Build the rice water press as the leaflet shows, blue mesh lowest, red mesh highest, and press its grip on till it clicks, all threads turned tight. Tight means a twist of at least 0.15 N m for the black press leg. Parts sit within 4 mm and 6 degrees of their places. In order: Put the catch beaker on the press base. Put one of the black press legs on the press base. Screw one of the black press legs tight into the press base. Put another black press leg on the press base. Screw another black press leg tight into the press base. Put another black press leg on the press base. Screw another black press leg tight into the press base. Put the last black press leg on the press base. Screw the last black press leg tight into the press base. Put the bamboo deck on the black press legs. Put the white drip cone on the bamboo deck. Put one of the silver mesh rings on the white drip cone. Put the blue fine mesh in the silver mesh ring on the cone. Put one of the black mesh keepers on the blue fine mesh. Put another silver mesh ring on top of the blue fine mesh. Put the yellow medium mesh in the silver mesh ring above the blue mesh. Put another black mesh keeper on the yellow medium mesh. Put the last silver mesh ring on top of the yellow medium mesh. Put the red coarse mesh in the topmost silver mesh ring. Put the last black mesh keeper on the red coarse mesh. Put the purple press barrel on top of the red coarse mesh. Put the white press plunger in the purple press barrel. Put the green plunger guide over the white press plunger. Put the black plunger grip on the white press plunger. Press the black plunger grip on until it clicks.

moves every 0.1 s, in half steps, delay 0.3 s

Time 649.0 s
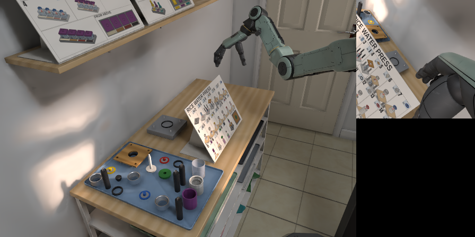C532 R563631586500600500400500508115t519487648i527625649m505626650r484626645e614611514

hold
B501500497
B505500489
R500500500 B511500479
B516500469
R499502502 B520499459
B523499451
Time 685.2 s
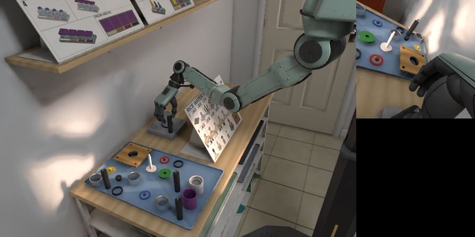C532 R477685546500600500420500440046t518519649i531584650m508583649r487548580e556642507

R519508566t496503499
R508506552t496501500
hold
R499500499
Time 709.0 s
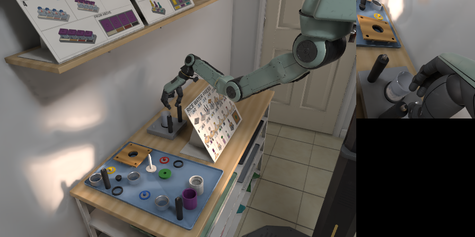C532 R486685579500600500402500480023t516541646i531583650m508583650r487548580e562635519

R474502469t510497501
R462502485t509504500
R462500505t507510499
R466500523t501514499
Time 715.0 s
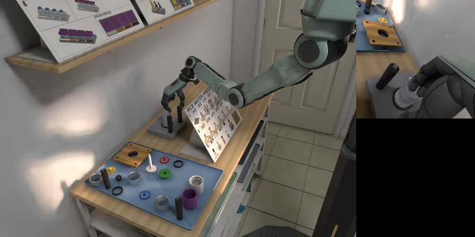C532 R485685571501600500402500480044t525520650i531583650m508583650r487548580e563641513

R527500529t494501500
R535498509t498497500
R532498490t502495501
R525502477t504494501
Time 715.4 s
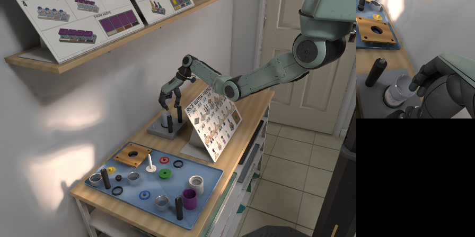C532 R483685578500600500402500480029t517535647i531583650m508583650r487548580e560634519

R527508481t507494502
R528514488t509497501
R517508497t506499501
Rt501501500
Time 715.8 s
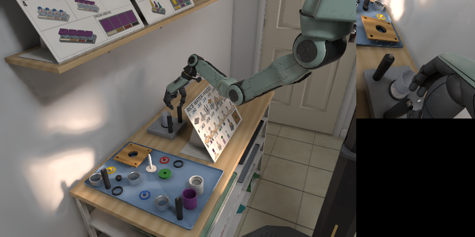C532 R489685577500600501402500480036t514528648i531583650m508583650r487548580e564638517

Rt499501500
R500500500
Rt498503500m500498500
Rt499506500i500496501m500495500
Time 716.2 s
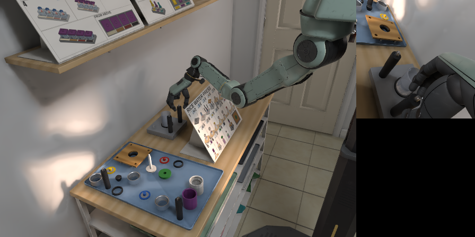C532 R492686576500600500402500480037t521527649i531583650m508583650r487548580e567641515

R500500500t499506500
Rt500506500i500495500m500495500
Rt500505500i500494500m500495500
Rt500505500i500493500m500495500
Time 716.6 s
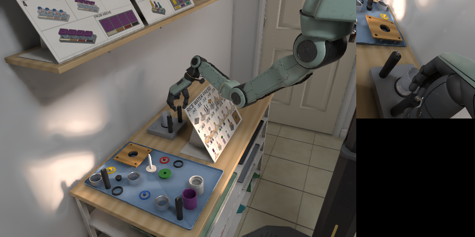C532 R493686576500600500402500480030t519532649i531581650m508580650r487548580e567641515

Rt500500499i500494500m500495500
Ri500493500m500495500
Rt500507498i499496499m500498499
Rt502519495i498493497m500494497r500501497
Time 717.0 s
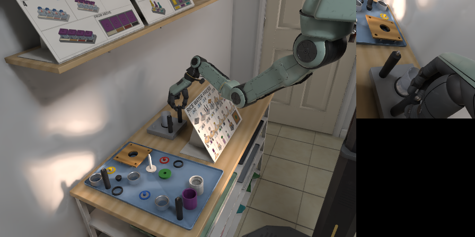C532 R493686576500600500402500480019t519536649i531574651m508575650r487548580e567641515

Rt503529491i498489495m500490495r500500496
Rt503530490i498487495m500488494
Rt503528490i498486495r500500497
R499500499m499487494r500500497
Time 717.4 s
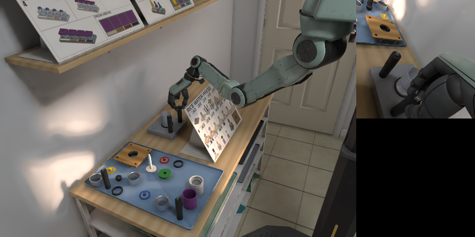C532 R492686576500600500402500480016t519538648i531572650m508573650r487549578e567641515

R499502499r500500497
Rr500501497
Rr500501497
hold
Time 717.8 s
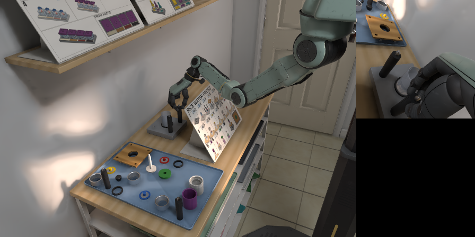C532 R493686576500600500402500480015t520539648i532572650m508573650r487549574e567641515

R499502499500504500500r500501497
R499502499500530500500
R500502500500560500500
R500502500500572500500r500502498
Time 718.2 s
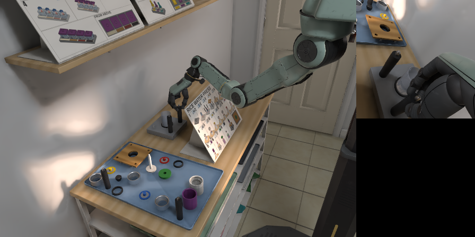C532 R493686576500600500402500481014t520539648i532572650m508573650r487549570e567641515

R499502499500572500500
R497502500500572500500
R499502501500572500500
R499502501501570499500
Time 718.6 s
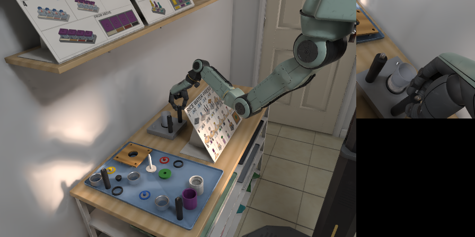C532 R493687576500600500403500523014t519539648i532572650m508573650r487551568e570649507

R499502501501570499500t508527490
R500502503503570500500
R501502504503568500500t513527491i497489496m499485493
R501500504501544499500
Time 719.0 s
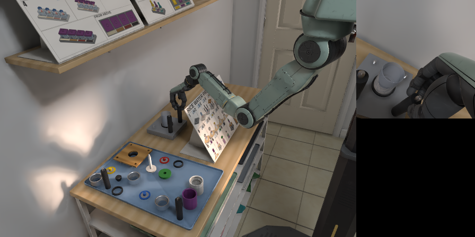C532 R492687576500600499428501570013t514540648i532570650m508574650r487552567e570655497

Rt515527491
R503500503501504499500
Rt517528490
Rt514522493i497491497m499487495
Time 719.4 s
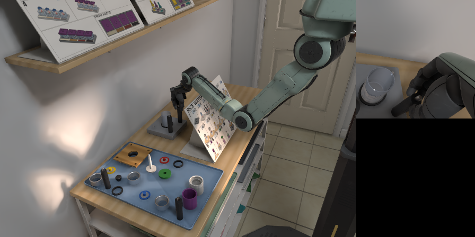C532 R492687576500600500459500591013t512540648i532569649m508574650r487552567e567656492

Rt505509498i499497499m500495498
Rt500499500i500500499m501500500
Ri500501500m500501500
R503498503t500499500
R501496501i500501500m499501500
